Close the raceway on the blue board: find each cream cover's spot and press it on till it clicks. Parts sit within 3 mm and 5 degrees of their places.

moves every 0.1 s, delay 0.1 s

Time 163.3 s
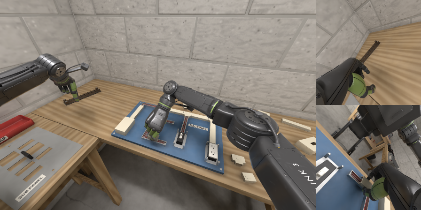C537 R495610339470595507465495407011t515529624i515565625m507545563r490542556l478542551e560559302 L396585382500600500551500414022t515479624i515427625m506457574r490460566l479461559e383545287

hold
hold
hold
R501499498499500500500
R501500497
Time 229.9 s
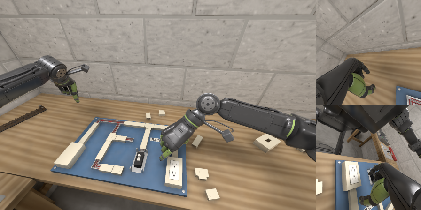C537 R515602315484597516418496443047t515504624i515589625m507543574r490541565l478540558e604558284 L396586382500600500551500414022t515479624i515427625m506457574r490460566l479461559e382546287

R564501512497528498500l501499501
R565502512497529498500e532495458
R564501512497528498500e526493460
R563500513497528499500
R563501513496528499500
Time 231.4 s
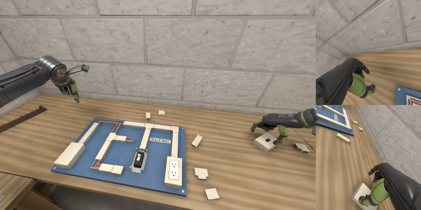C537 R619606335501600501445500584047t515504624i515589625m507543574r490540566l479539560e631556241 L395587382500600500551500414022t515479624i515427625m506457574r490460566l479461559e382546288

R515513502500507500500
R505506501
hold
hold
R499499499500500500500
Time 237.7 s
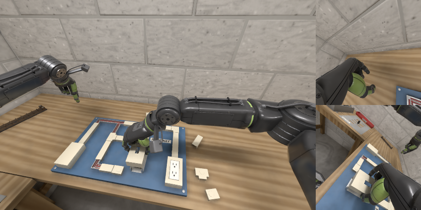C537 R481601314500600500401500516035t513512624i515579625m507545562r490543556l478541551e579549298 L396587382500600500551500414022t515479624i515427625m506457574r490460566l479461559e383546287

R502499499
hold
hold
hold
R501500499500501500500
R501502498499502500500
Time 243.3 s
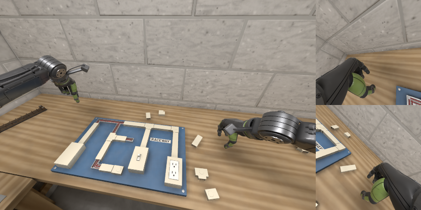C537 R571604329498600503500497600027t515518624i516576625m506544574r490540566l479539560e628550251 L395587382500600500551500414022t515479624i515427625m506457574r490460566l479461559e382546288

R562501503501529499500
R562501501500529499500
R562501500500529499500e504499486
R562501500501529499500
R562500499501529499500
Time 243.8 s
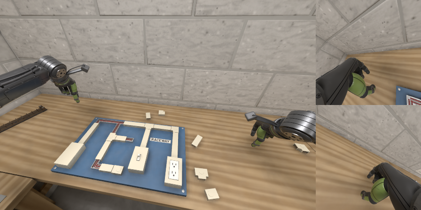C537 R608605330502600504556496582027t515518624i515576625m506544574r490540566l479539560e631553240 L395587382500600500551500414022t515479624i515427625m506457574r490460566l479461559e382546288

R561501498500528499500
R562500498500529499500
R562501497500530499500
R561501496500529499500e497496510
R561501496500529499500
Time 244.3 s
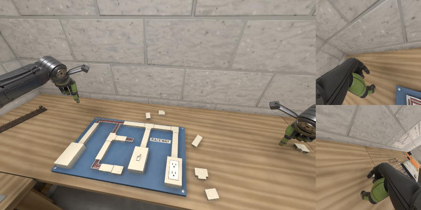C537 R642606328504600502591495541027t515518624i515576625m506544574r490540566l479539560e631553241 L395587382500600500551500414022t515479624i515427625m506457574r490460566l479461559e382546288

R558504496500528499500
R551510496500525499500
R534515497500516498500
R517517498500508499500
R505511499500503499500
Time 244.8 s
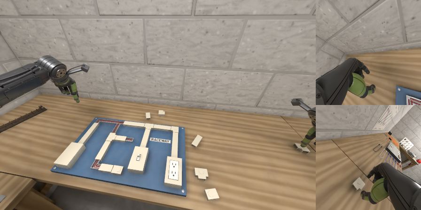C537 R664611326506600500600494506027t515518624i515576625m506544574r490540566l479539560e629554247 L395586382500600500551500414022t515479624i515427625m506457574r490460566l479461559e382546288

hold
R499499500
hold
R499500500
R499505500
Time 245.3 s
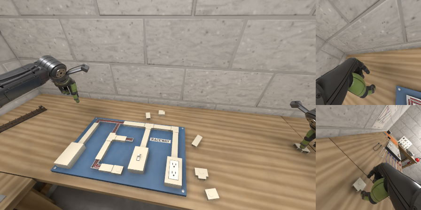C537 R665613327507600500600493505027t515518624i515576625m506544574r490540566l479539560e629555249 L395586382500600500551500414022t515479624i515427625m506457574r490460566l479461559e382546288

R499509500500499501500
R499512499
R499512499t500505500i500496500
R500509499
R500505499t500505500i500496500
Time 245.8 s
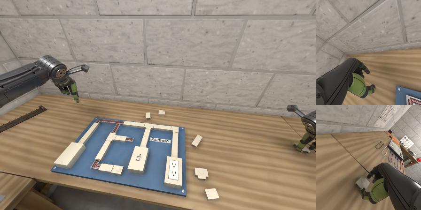C537 R664619327506600500600494506024t515520624i516574625m506544574r490540566l479539560e629557249 L395586382500600500551500414022t515479624i515427625m506457574r490460566l479461559e382546288

Rt500504500i500496500
Rt500504500
Ri500496500
Rt500504500i500496500
Rt500501500i500499500
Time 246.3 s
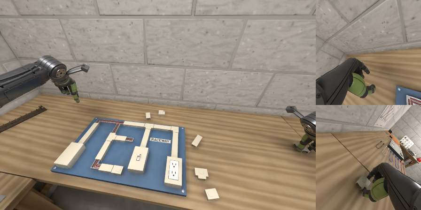C537 R664620327506600500600494506017t515525624i516569625m506544574r490540566l479539560e628557250 L395586382500600500551500414022t515479624i515427625m506457574r490460566l479461559e382546288

Rt500506499i500495499m500500498r500500498l500500498
Rt501510497i501490497m500500497r500500497
Rt501511497i501489497m500500497l501500497
Rt501512497i501488497m500500497r500500497
Rm500500497r500500497l501501497
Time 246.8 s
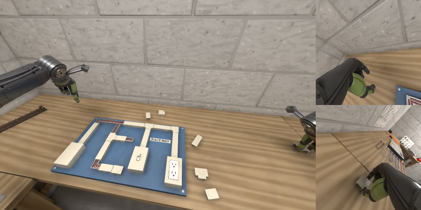C537 R664620327506600500600494506014t515526624i515568625m507544571r490540563l479539557e628557250 L395586382500600500551500414022t515479624i515427625m506457574r490460566l479461559e382546288

Rm500500497r500500497
R499499499m500500497r500500497l500500498
Rm500500497r500500497l500500498
hold
Rm500500497r500501498l500501498
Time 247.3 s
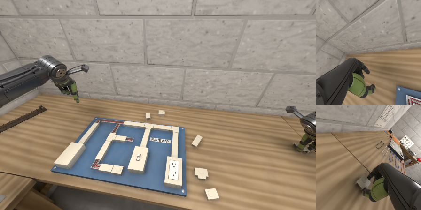C537 R664620327506600500600494506014t515526624i515567625m507544566r490540559l479540554e628557250 L395586382500600500551500414022t515479624i515427625m506457574r490460566l479461559e382546288

hold
R500493499
R499482499m500501498r499501499l500501498
R491471499501496500500
R476464500501490500500e504487488 Le501500502
R460468500500484499500r500501499e504488486
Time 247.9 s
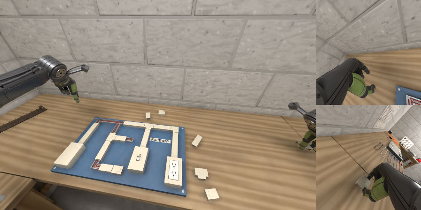C537 R661611327506600501599494510015t515526624i515568625m507545563r490541557l478542551e630554246 L395586382500600500551500414022t515479624i515427625m506457574r490460566l479461559e382546287

R446480501500478499500e504494485
R439492501499475500500e503499489
R437496501499474501500e502499492
R437498502500474501500e501499496
R437498501500474500500e500498500
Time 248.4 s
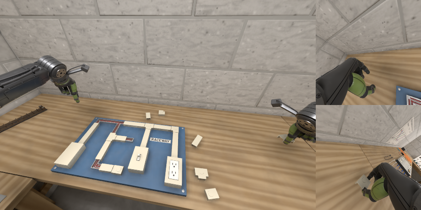C537 R631604328506600503586494550015t515526624i515567625m507545563r490542556l478542551e631552241 L395587382500600500551500414022t515479624i515427625m506457574r490460566l479461559e382546288

R437498500500474500500
R436497500500473501500
R436498500500473501500
R436498500500474501500
R438498499500474500500e493496520
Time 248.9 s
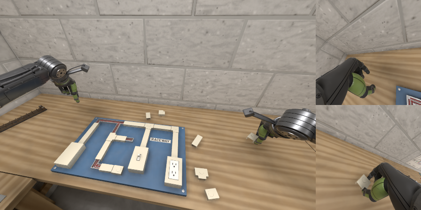C537 R597603329504600505553494585015t515526624i515567625m507545563r490542556l478542551e630552246 L395586382500600500551500414022t515479624i515427625m506457574r490460566l479461559e382546288

R437498498500474500500e492493522
R438498497500474501500
R437498496500474501500
R438497496500474500500t500512497r500501500
R438497495500474500500e482495532
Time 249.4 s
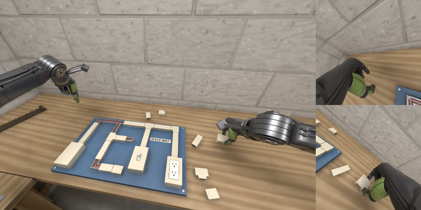C537 R566602329502600506512494599015t515526624i515567625m507545563r490542556l478542551e626549256 L395586382500600500551500414022t515479624i515427625m506457574r490460566l479461559e382546288

R438498494500474501500e481494531
R438497494500474501500e478495532
R439498493500474501500e473497533
R439497492500474501500
R439497492500475500500
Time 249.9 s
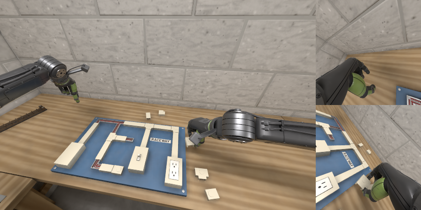C537 R532602326499600506463494593015t514527624i515568625m507545563r490543556l478542551e614547274 L395587382500600500551500414022t515479624i515427625m506457574r490460566l479461559e382546288

R439497491500475500500
R440498491500474501500e461497529
R439497490500474501500e459497527
R439497490500475501500e456498525
R439498489500475501500
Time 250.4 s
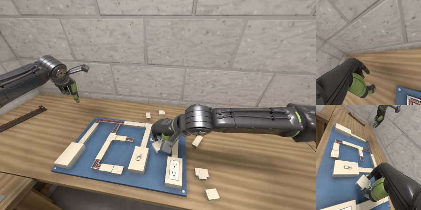C537 R499601322497600504424495565015t514527624i515568625m507545563r490543556l478542551e594545290 L396587382500600500551500414022t515479624i515427625m506457574r490460566l479461559e383546287

R439500489501474501500
R440503489501474501500
R440505489500475501500
R440507488500475501500
R442508488501475501500
